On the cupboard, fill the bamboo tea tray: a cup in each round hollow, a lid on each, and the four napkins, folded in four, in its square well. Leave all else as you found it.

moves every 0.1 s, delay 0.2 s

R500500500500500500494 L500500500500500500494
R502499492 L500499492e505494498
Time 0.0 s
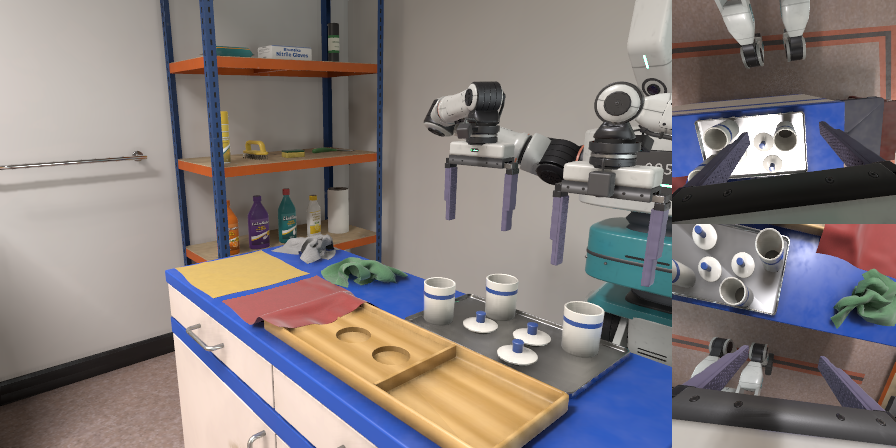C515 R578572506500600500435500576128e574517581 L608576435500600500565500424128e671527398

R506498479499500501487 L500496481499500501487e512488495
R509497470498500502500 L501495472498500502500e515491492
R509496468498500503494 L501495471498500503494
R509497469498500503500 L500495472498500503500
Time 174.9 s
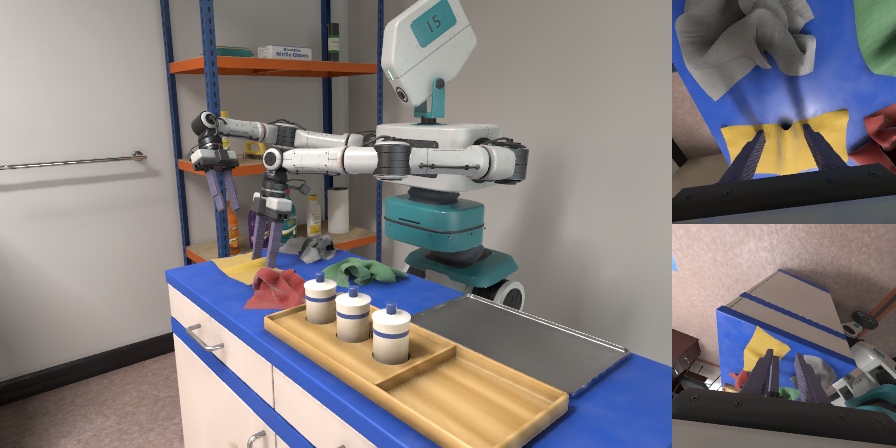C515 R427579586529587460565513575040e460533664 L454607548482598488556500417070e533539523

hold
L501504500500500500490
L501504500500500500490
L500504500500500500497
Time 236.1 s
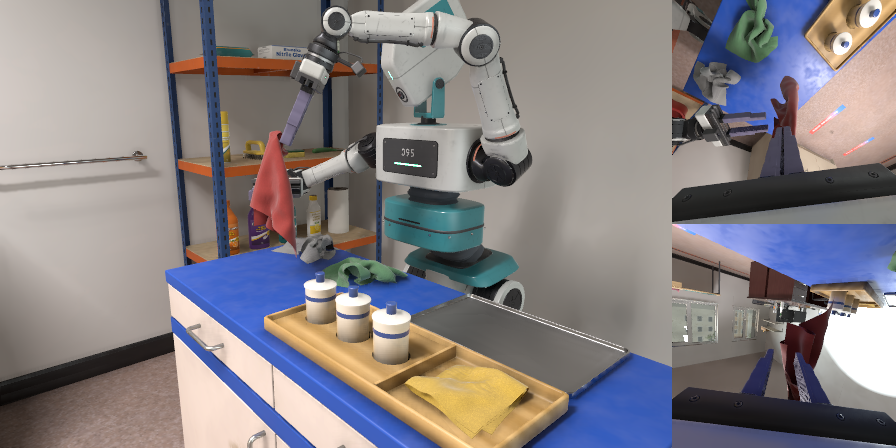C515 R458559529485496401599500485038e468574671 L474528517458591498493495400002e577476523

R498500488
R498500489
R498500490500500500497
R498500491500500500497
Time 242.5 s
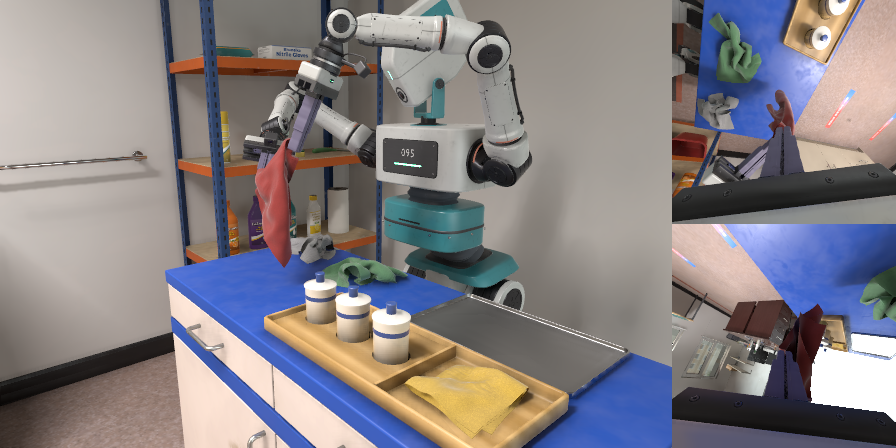C515 R459551525498542409598519506002e471501658 L480531512462592503463487408002e580480511

R504492507514495505500e506491492 L506503495498508499500
R504493507514495506500e503494491 L505503496498508499500
R503493507514495506500e502495489 L505502496497509499500
R503493507514495505500e502496486 L505502495497509499500e500508489
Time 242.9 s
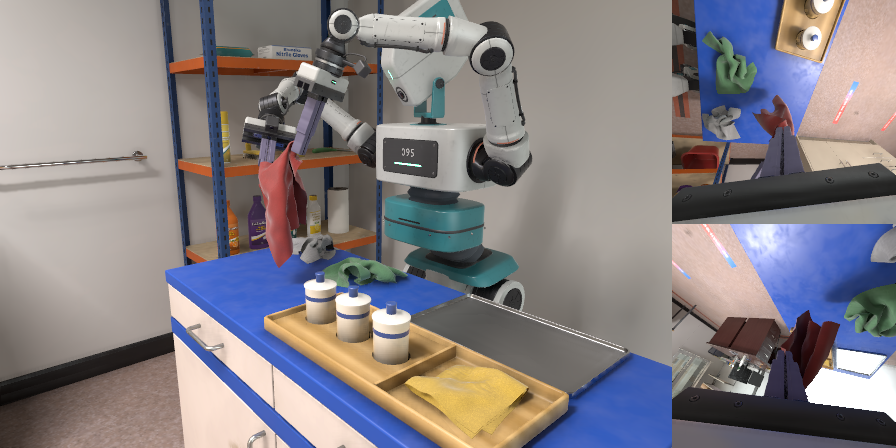C515 R461547529500560420596524518002e476494655 L482533510464593504451484414002e580481509

R503493507514496505500e502496484 L505503495497509498500e500509487
R503493507514496505500e503494482 L505504495498508498500
R503493507514495505500 L505503495498508499500
R503493507514495505500 L505503495497509499500
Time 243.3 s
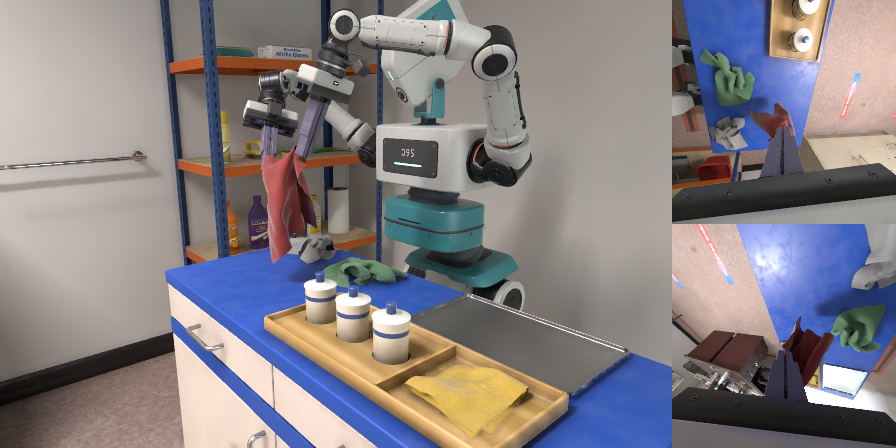C515 R462544532499576435592527529002e476492650 L484534508466594505439482423002e581484505

R503493507514495505500 L506503495497509499500
R504492507514495505500 L506503495498509499500
R504492507514496505500 L505503496498509499500
R503493507514496505500 L505503496497508499500
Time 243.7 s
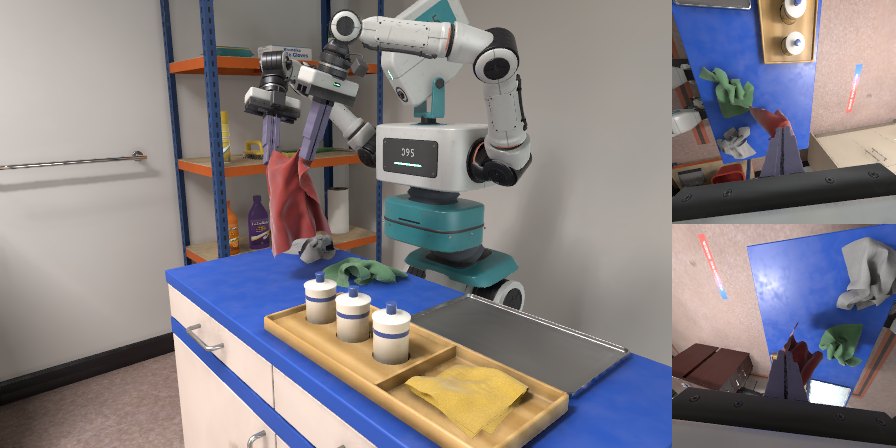C515 R463541535497588452587525542002e480488641 L486535506468595505429480432002e581485502

R503493507514495505500 L505503496497508498500
R502495505511496504500 L504502496498507499500
R501498502
L500500500
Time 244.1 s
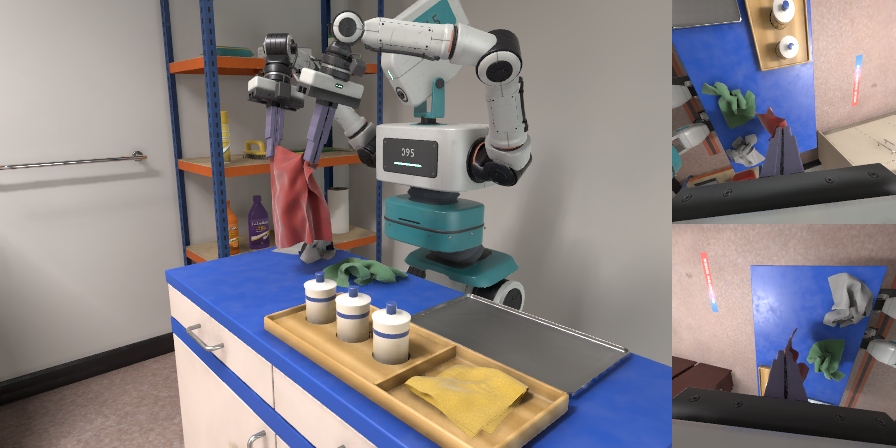C515 R465537538493596471582522553002e485485630 L489537504471596506421479443002e582487500

hold
hold
R500500500
hold
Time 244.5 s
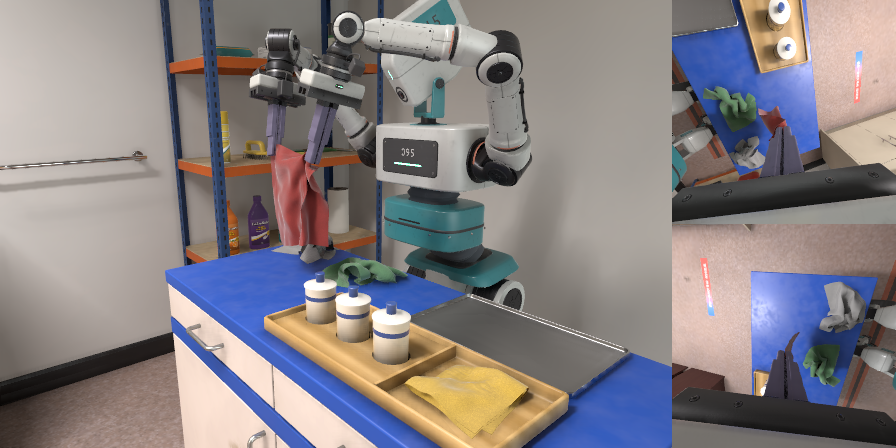C515 R465537539492597476581521555002e486485627 L489537503471596506419479446002e582487500

hold
hold
hold
hold
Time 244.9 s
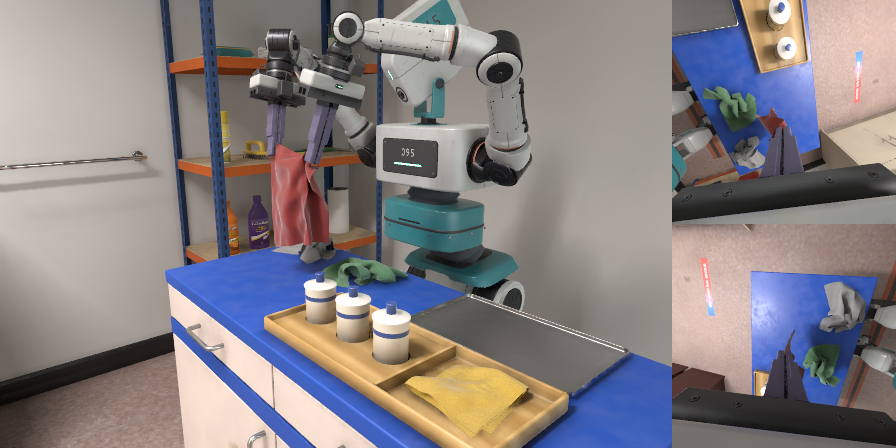C515 R465537539492597476581521554002e486485628 L489537503471596506419479445002e582487500

hold
hold
hold
hold
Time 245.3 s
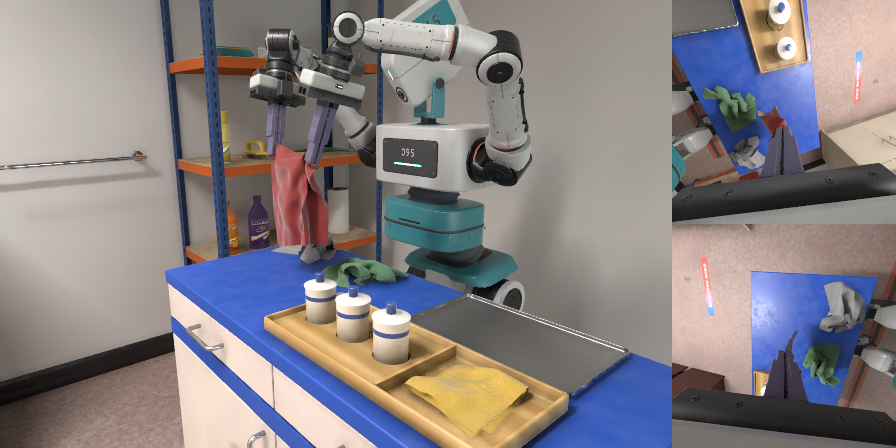C515 R465537539492597476581521554002e486485628 L489537503471596506419479445002e582487500

hold
hold
hold
hold
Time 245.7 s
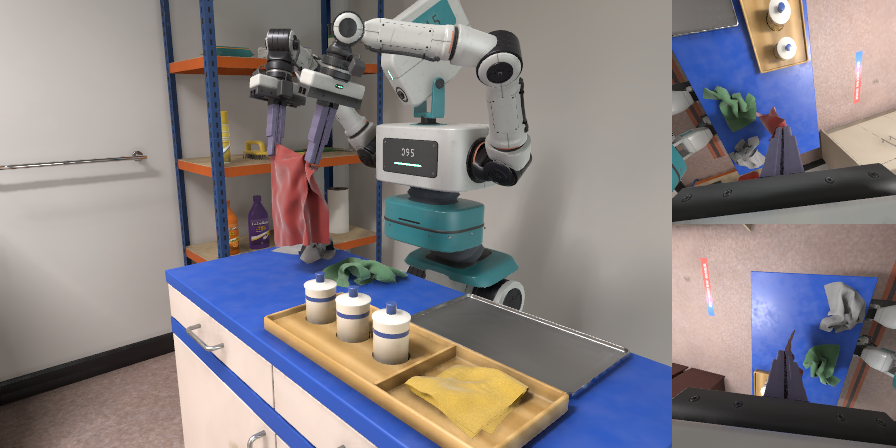C515 R465537539492597476581521554002e486485628 L489537503471596506419479445002e582487500

hold
L500501499
R498502501 L500502498
R496503502 L500503497
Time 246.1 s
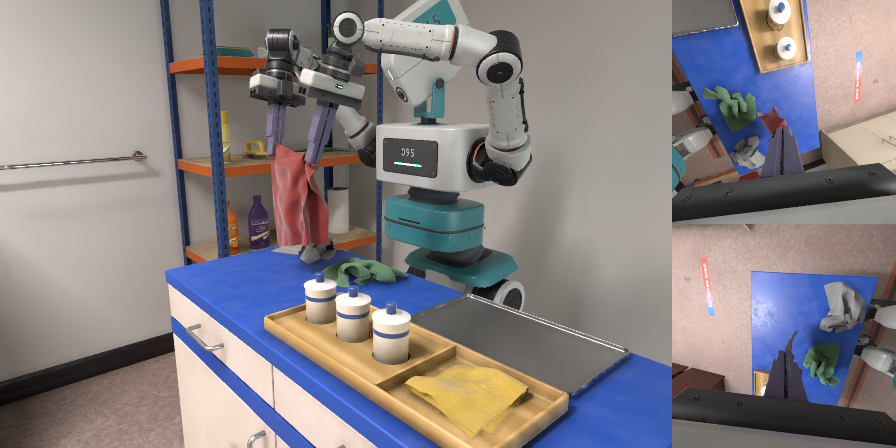C515 R465537539492597476581521554002e486485628 L489537503471596506419479445002e582487500

R495504502 L499503496
R496503502 L499503496
R496503502 L500503496
R495503502 L500503496
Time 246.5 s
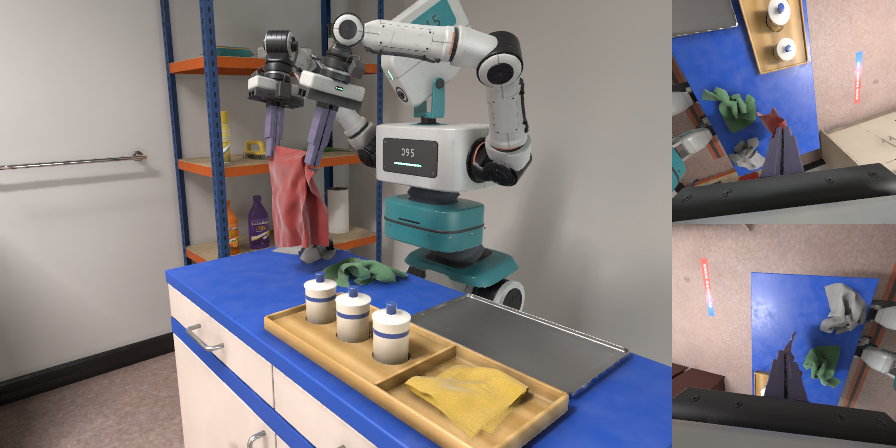C515 R464538539492597476581521554002e485485628 L489538502471596506419479445002e582488499

R495504502 L499504496
R496504502 L499504496
R496504502 L500503496
R496503502 L500503496
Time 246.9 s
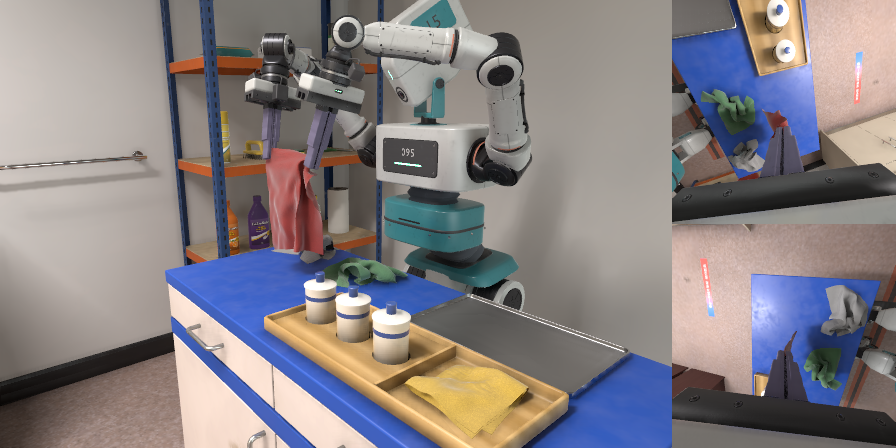C515 R462539540492597475581521555002e484486629 L488540501471596506419479446002e582488498

R495503502 L500503495
R495504503 L500503495
R494504503e501499501 L500503494
R495502503 L500502495
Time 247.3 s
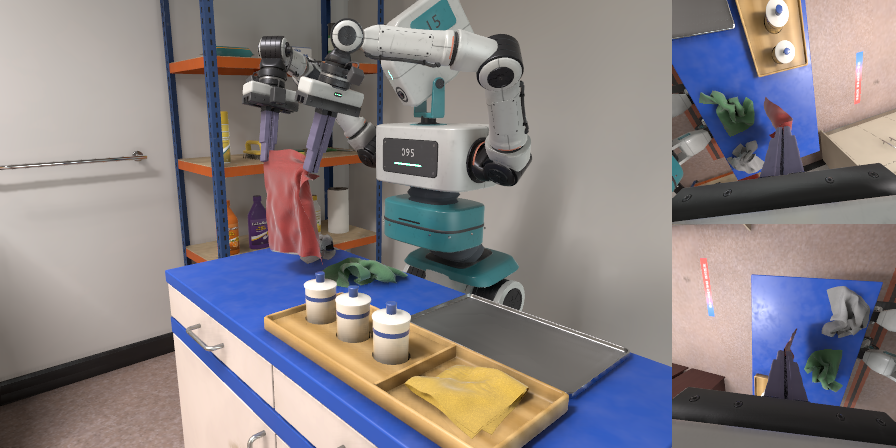C515 R460541540492597475581521555002e483487630 L488541499471596506419479446002e582489498

L501501496
hold
hold
R500500500 L501499499
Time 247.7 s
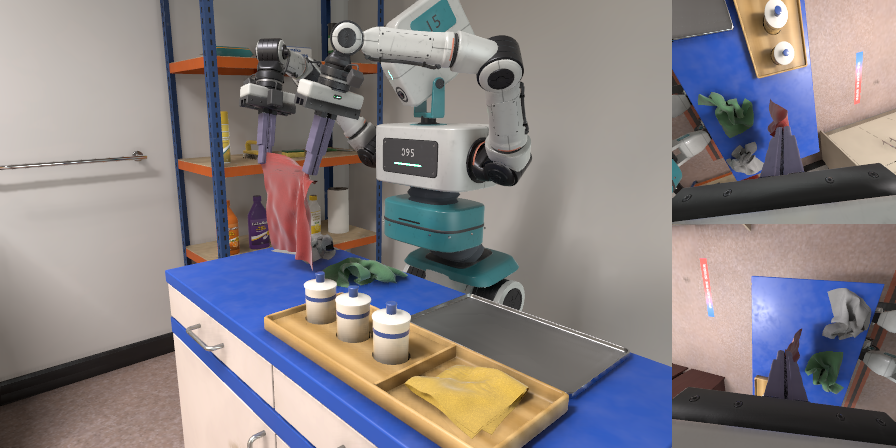C515 R459542541492597475581521555002e483487630 L488542498471595506419479446002e582490497

hold
hold
L500500499
hold
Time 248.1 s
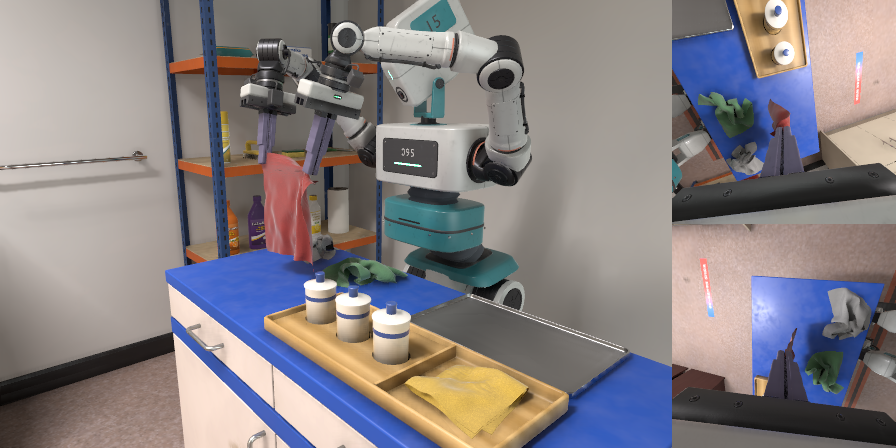C515 R459542541492597475581521555002e483487630 L488542498471595506419479446002e582490497

hold
hold
R499499502 L502499498
hold
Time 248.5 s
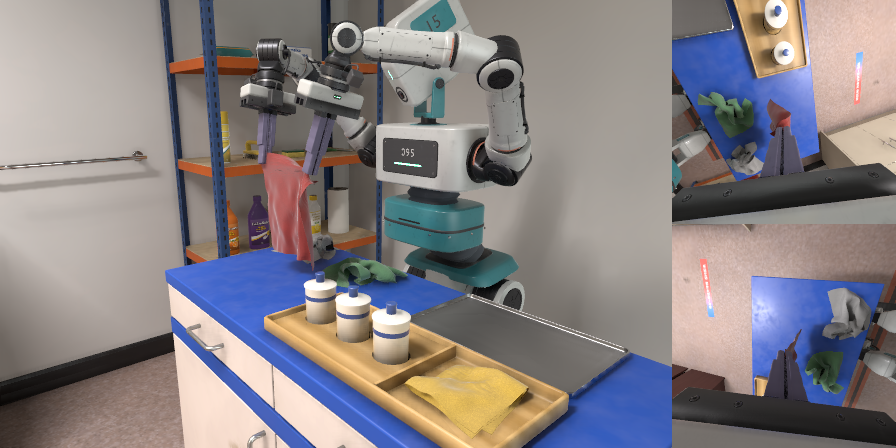C515 R459542541492597475581521555002e483487630 L488542498471596506419479446002e581490497

hold
R499500501
hold
hold
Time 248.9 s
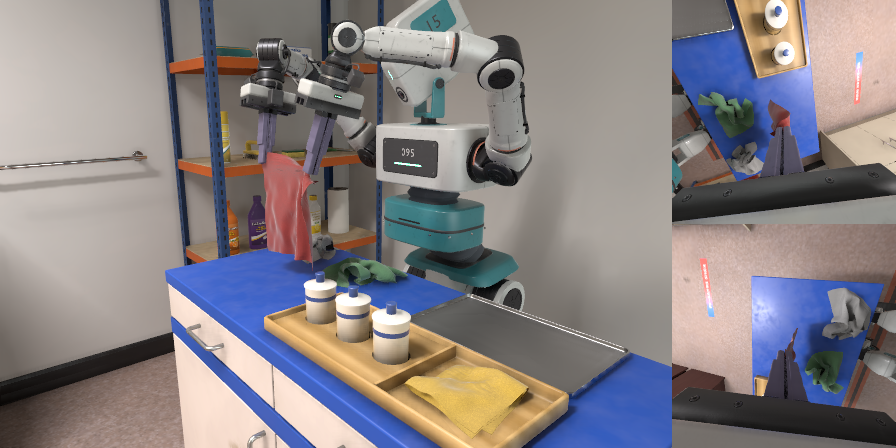C515 R459542541492597475581521555002e483487630 L488542498471595506419479446002e582490497

hold
hold
hold
hold
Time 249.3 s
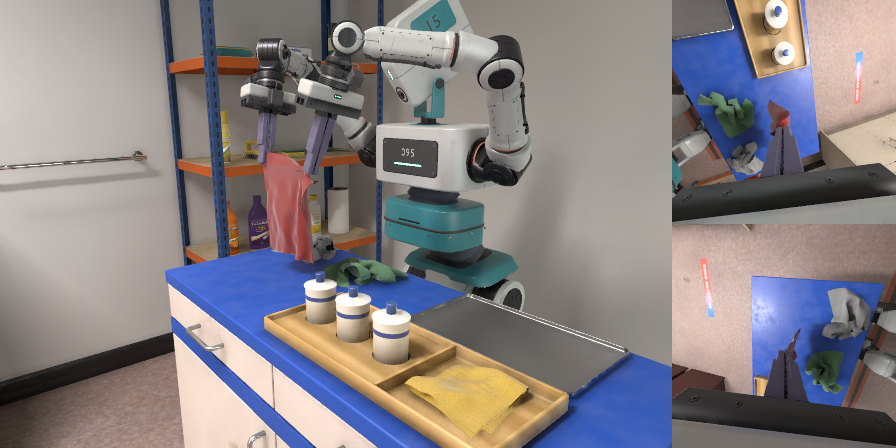C515 R459542541492597475581521555002e483487630 L488542498471595506419479446002e582490497

hold
hold
hold
hold
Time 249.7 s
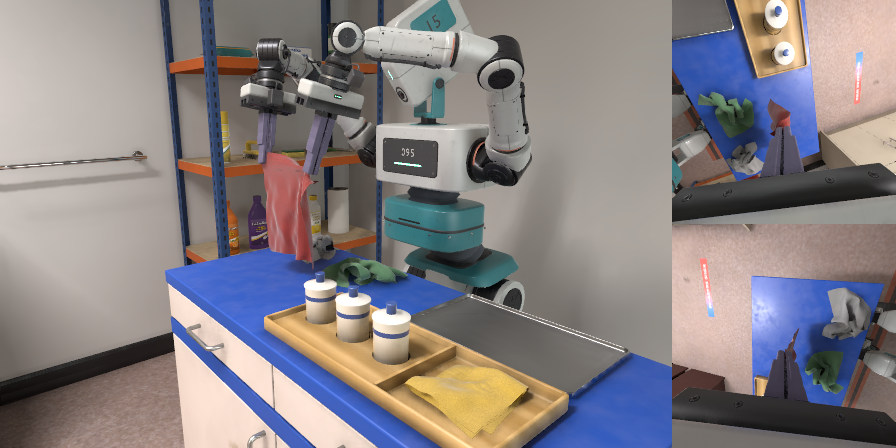C515 R459542541492597475581521555002e483487630 L488542498471595506419479446002e582490497

R509504505501500500500 L510503503500499498500
R518507508502500499500 L518507508500499497500
R517508508502500499500 L518508508500500498500
R511509505502500499500 L512509504501500498500
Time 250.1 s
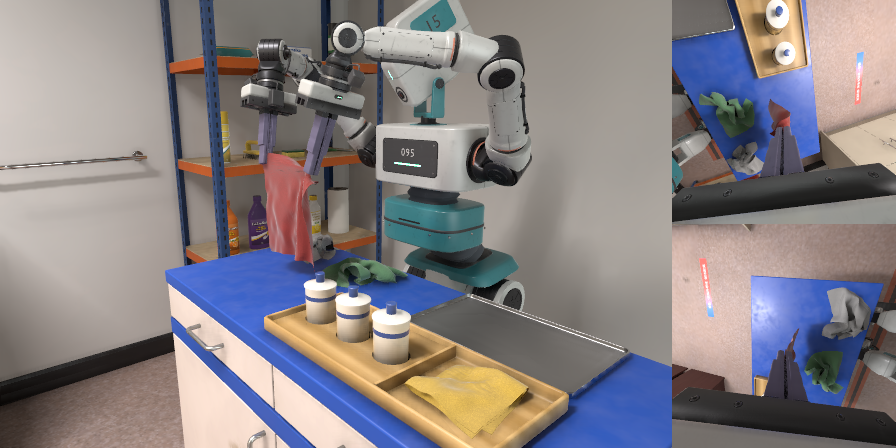C515 R461543542492597475581520555002e483486631 L489542499472596507419480445002e583489497

R504511501502500498500 L504511500501499497500
R498511499502500498500 L498512497
R492511496 L494513495501500498500
R490512494501500499500 L491513493
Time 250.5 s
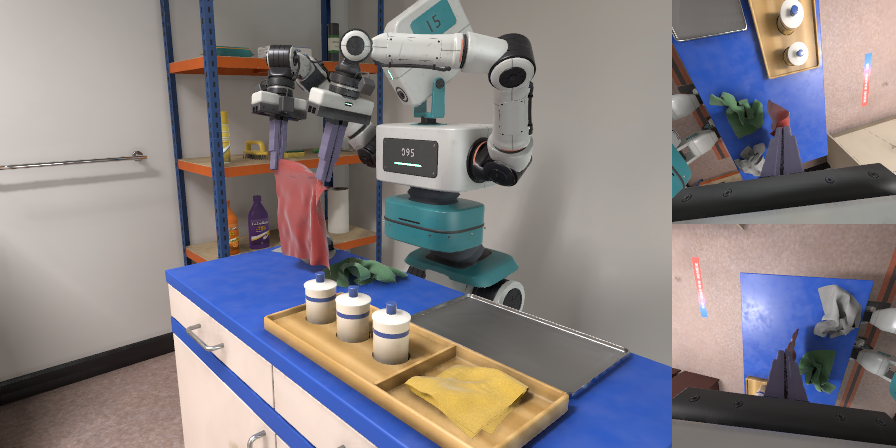C515 R466546543494597478582517555002e483486632 L495546501475597507419483444002e586489495

R489512493501500499500 L489513492501500499500
R488512493501500499500 L490514492501500499500
R489511494 L491513492
R490512494 L491512493
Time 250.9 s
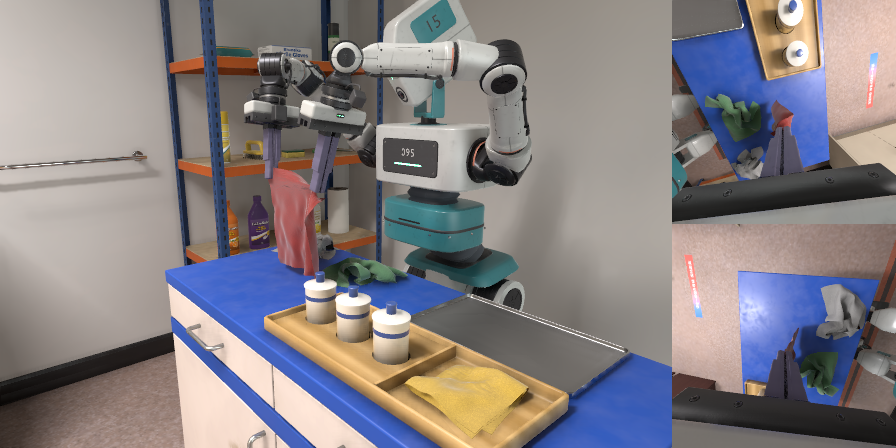C515 R462552541497598479582515555002e481489628 L491552498477597509418486444002e581492494

R490511494 L491513494
R490512495 L491513493
R491512495 L491513492
R491512494 L491512492
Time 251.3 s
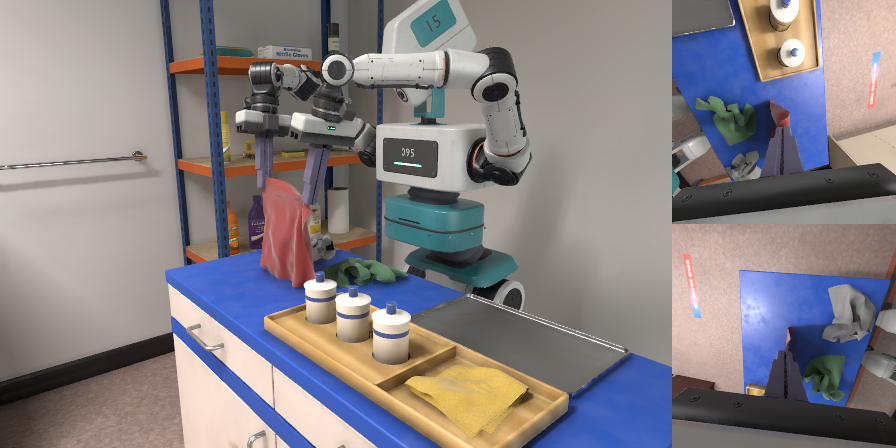C515 R458557538497598479582514555002e479493625 L487558496477597510418486444002e577496494

R490511494e494510492 L492512493
R490511495e492512492 L492512493
R490511495e495510492 L491512493
R490511494 L491512493
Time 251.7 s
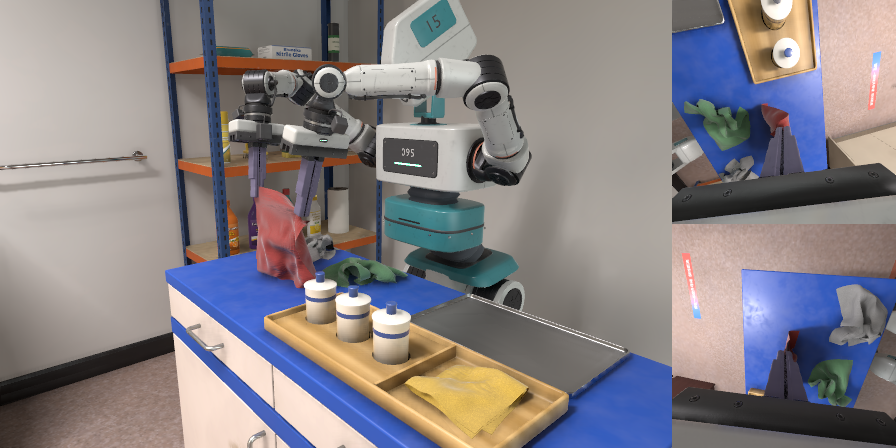C515 R454562535497598479582514555002e476496622 L483563493477597510418487444002e573499493

R490511494 L492512492
R490511495 L492511492e490512497
R490511495 L491511493499500500500e491513497
R490511495 L491512493
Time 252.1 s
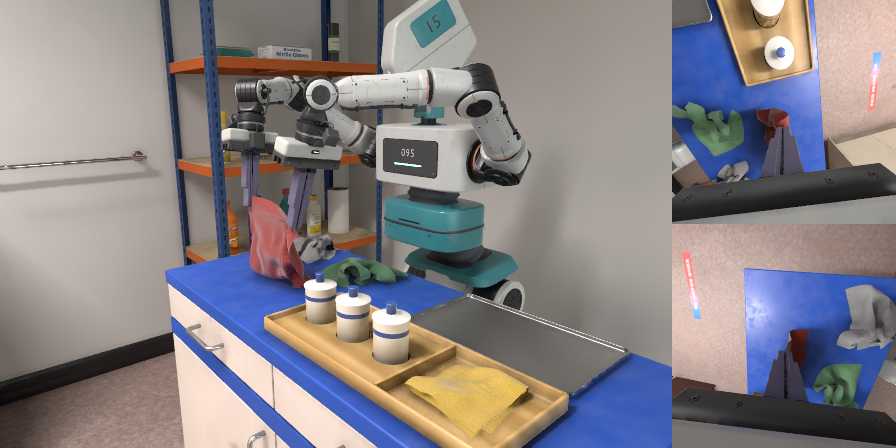C515 R450567533497598479582514555002e474500618 L479569490477597510418487444002e569503493

R490510495500500501500 L492511493
R490510494500500502500 L492511492499500501500
R490510494 L491511492
R490510495 L491511492
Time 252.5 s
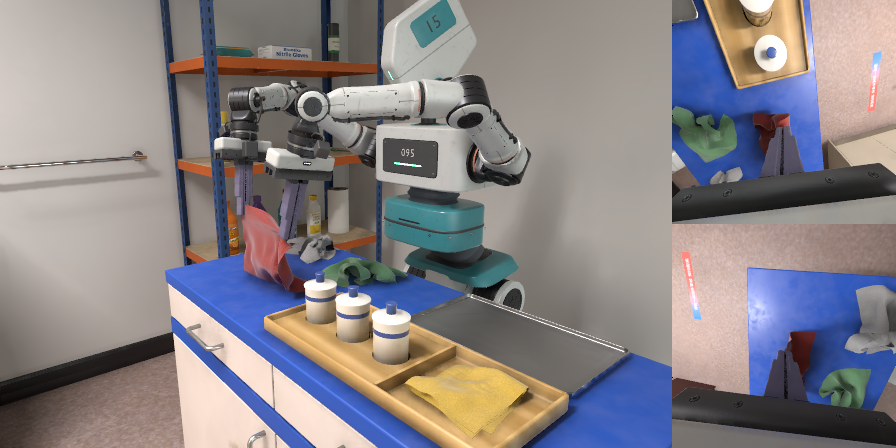C515 R446571530497598479582514555002e473504615 L475573488477597509418486444002e565508492

R490510495500500501500 L491511493499500501500
R490510495 L491510493
R490510495500500501500 L492510493
R489510495 L492511493499500501500
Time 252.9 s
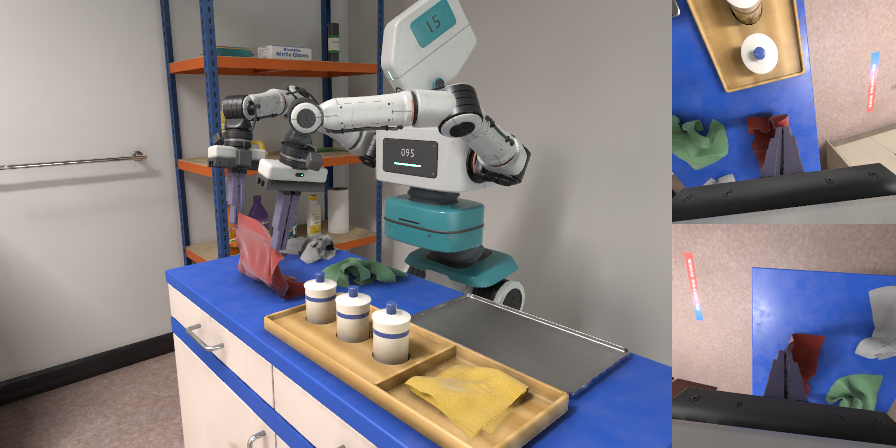C515 R443575528496598479582515555002e473508612 L472578485477597509418485445002e561512493

R489510495499500501500 L491511492
R491508495 L492509492
R494505497 L495505495
hold
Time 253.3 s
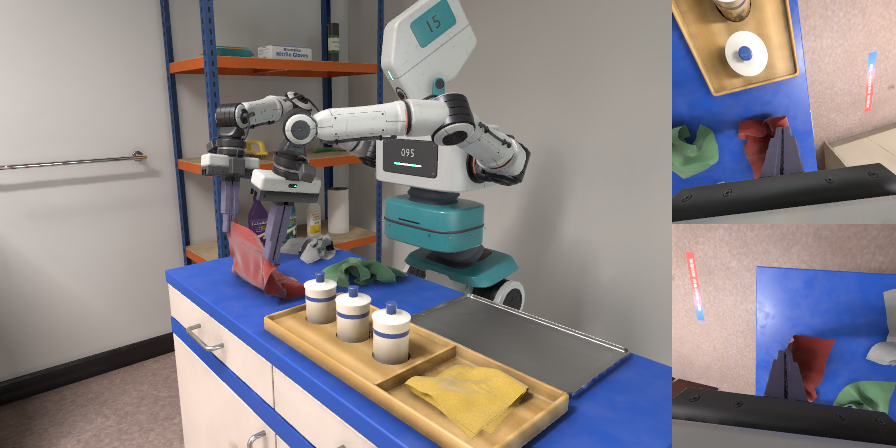C515 R439580525496598478582516555002e472512609 L468583483475597508418484445002e557516494

L501500499
hold
R498500501
hold
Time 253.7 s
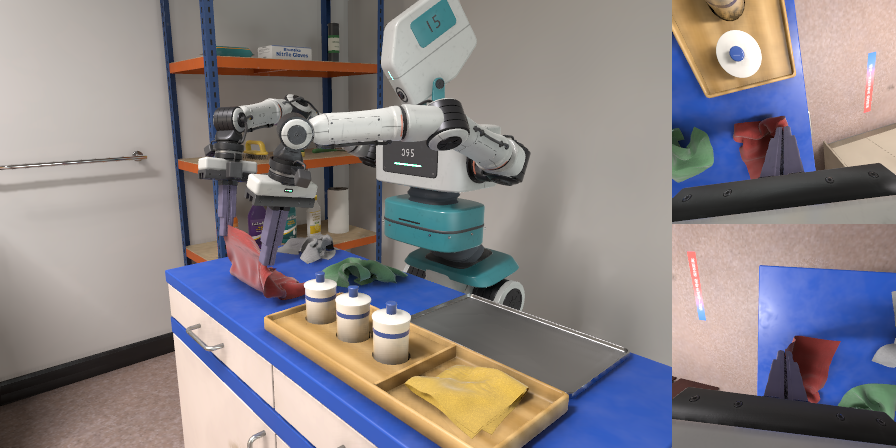C515 R437582524495597478582517555002e472513607 L466585481475596508418484445002e556518494

R499500501501500501500
hold
R499499501
hold
hold
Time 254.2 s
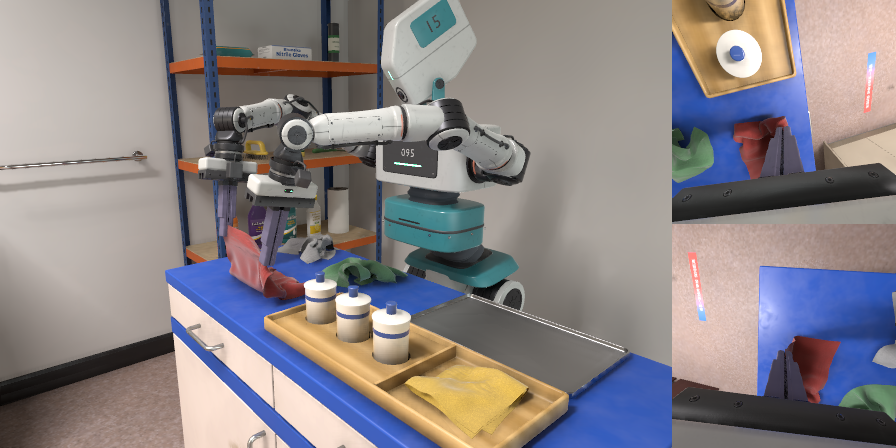C515 R437582524494597478581517556002e472513607 L466585481475596508418483445002e556518494

R497486499498500503500 L499486498495498502500
R495473497495499507500 L498473497491497504500
R494467496494499508500 L497467496490497505500
R493469495495499508500 L496469495491497505500
R492473494495498507500 L494473494491497505500
